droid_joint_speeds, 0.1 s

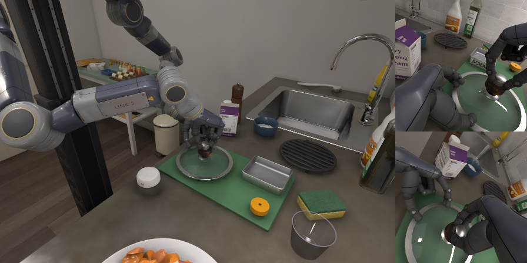R joints 6 52 -58 70 58 -66 -25, 513 88 86, 0 -1 -100, 32 95 -1, 17, tips 16 30 125, 24 61 125, 5 63 126, -10 42 56, -22 41 51. L joints 82 44 -138 106 -41 -49 153, 463 141 37, 57 -55 -61, -74 -67 -8, 62, tips 19 -9 124, 23 -86 125, 9 -86 125, -10 -41 64, -21 -39 58. Torso joints 711. Base. Camera 806 -384 461, -48 71 -52, 82 57 2

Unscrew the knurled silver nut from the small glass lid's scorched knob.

[-0.46, 0.48, 0.23, -1.21, 1.12, -0.75, -2.37, 0.97, 0.000, 0.000, 0.000, 0.000, 0.000, 0.000, 0.000, 0.000, 0.000, 0.000, 0.000, 0.000, 0.000, 0.000, 0.000, 0.00, 0.00, 0.00, 0.00, 0.00, 0.00, 0.00, 0.35, 0.000, 0.000, 0.000, 0.000, 0.000, 0.000, 0.000, 0.000, 0.000, 0.000, 0.000, 0.000, 0.000, 0.000, 0.000, 0.000, 0.000, 0.000, 0.00]
